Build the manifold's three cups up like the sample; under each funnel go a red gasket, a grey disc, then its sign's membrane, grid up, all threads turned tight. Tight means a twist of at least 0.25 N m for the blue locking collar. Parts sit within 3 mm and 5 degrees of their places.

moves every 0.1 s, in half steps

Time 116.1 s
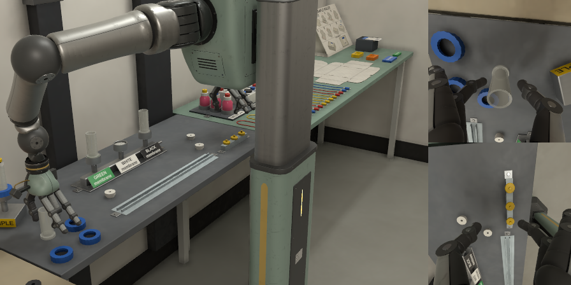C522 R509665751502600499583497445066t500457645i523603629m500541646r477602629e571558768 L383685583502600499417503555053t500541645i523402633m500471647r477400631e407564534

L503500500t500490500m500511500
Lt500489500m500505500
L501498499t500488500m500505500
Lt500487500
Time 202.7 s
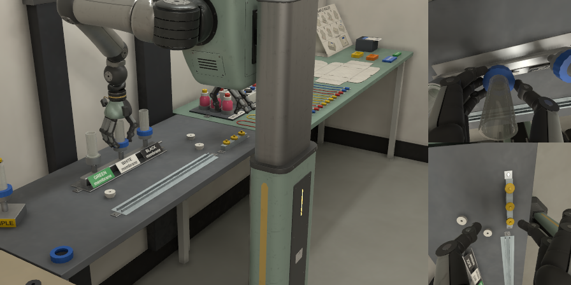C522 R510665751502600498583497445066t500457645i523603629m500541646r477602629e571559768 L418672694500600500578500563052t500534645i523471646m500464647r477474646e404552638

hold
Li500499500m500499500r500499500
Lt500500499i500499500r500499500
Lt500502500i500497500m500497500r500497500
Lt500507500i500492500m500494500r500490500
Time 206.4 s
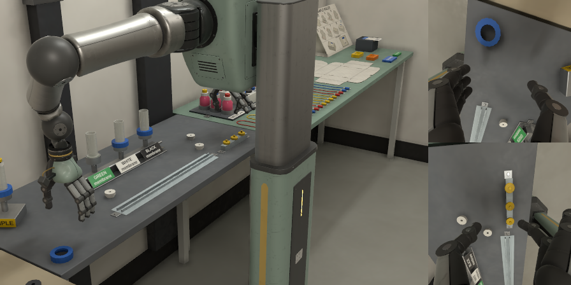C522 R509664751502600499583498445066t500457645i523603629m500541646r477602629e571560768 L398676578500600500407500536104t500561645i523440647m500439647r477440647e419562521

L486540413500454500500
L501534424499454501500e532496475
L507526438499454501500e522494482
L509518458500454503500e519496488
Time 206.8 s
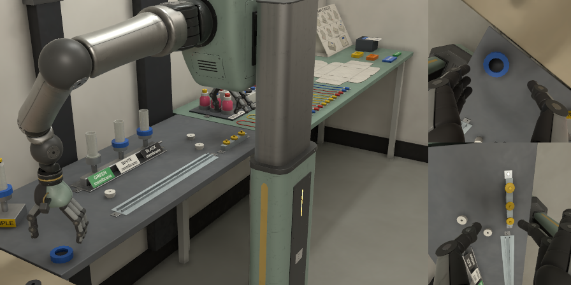C522 R509664751502600499583498445066t500457645i523603629m500541646r477602629e571559768 L396684561501600500400501501104t500561645i523440647m500439647r477440647e427562515

L510512476501458501500e510498493
L507506490500474500500
hold
hold
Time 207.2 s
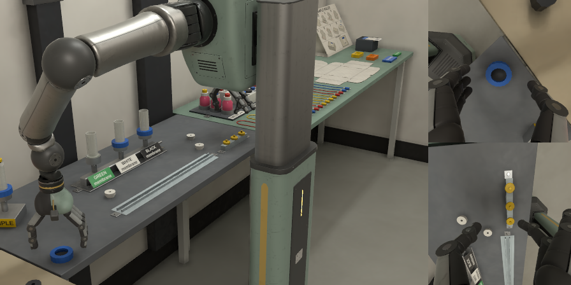C522 R509665751502600499583497445066t500457645i523603629m500541646r477602629e571559768 L398686558500600500402500480104t500561645i523440647m500439647r477440647e428562514

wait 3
L501498501
hold
L501498501
L503498500
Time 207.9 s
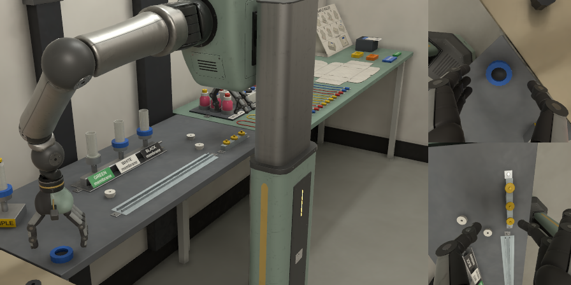C522 R509665751502600499583497445066t500457645i523603629m500541646r477602629e571559768 L398685559500600500402500481104t500561645i523440647m500439647r477440647e428562514

hold
Re494488503 L501500499t500498500i500501500m500502500r500501500e490490507
L503510497t500495500i500505500m500505500r500505500
L506522497t500492500i500508500m500508500r500508500
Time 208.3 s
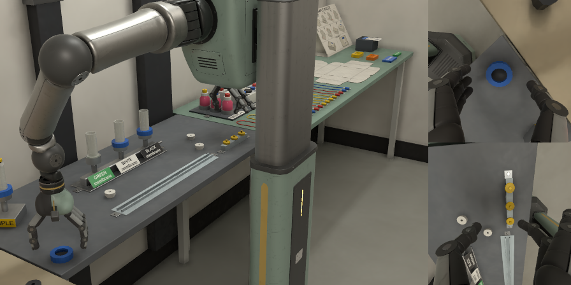C522 R509665751502600498583497445066t500457645i523603629m500541646r477602629e570558768 L398687558501600500402501481099t500559645i523443647m500442647r477443647e427560516

L506530497t500489500i500511500m500510500r500511500
L503530497i500511500m500511500r500511500
L504524499t500493500i500512500m500512500r500512500
L503512500t500495500i500512500m500512500r500512500
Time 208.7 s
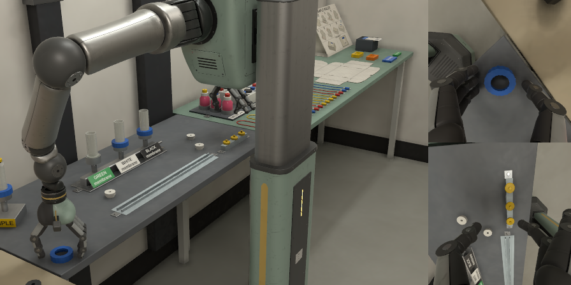C522 R509665751502600499583497445066t500457645i523603629m500541646r477602629e570558768 L399693558501600500402501481077t500550645i523456647m500455647r477456647e423562518

Lt500494500i500512500m500512500r500512500
Lt500493500i500512500m500512500r500512500
Lt500491500i500512500m500512500r500512500
Lt500491500i500505500m500510500r500505500
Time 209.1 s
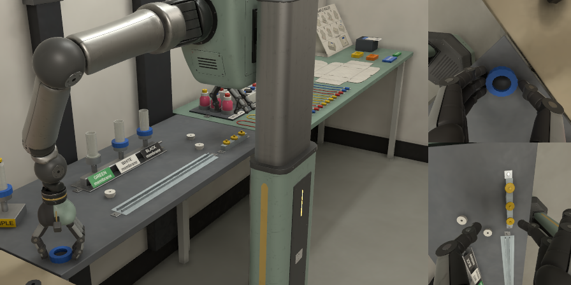C522 R509665751502600499583497445066t500457645i523603629m500541646r477602629e570558768 L399693558501600500402501481059t500544645i523468647m500467647r477468647e423562519

Lt500490500i500505500m500505500r500505500
Lt500497500i500502500m500502500r500502500
L501490499t500490498i500506498m500507498r500506498
L500480503500498500500t500482496i500509498m500512497r500509498
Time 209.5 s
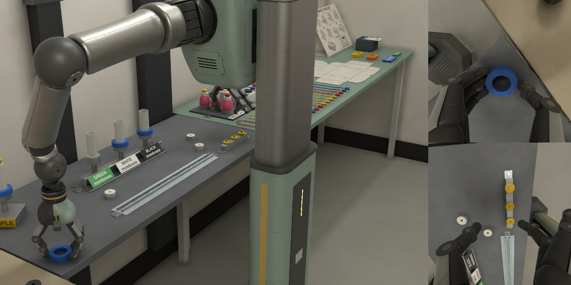C522 R509665751502600499583497445066t500457645i523603629m500541646r477602629e570558768 L399692558500600500402500480053t500539645i523474646m500468647r477474646e423562518

L493474518500488500500t500480495i500510497m500514496r500510497
L485470537500478500500t500478495i500511498m500519496r500510498
L490462556500474500500
L503452572500472500500m500520496
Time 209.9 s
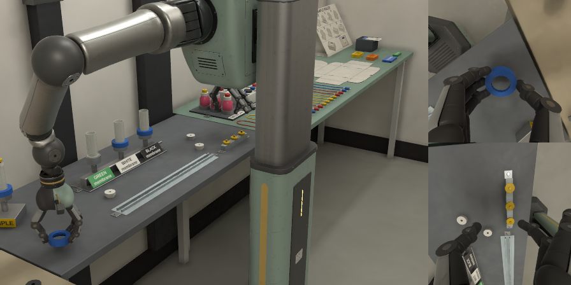C522 R509664751502600499583497445066t500457645i523603629m500541646r477602629e570558768 L396685568501600500406501465051t500537644i523476646m500469647r477477646e422562519

L514446578500470500500
L520444581500472500500
L517446584500472500500
L510450588500472500500
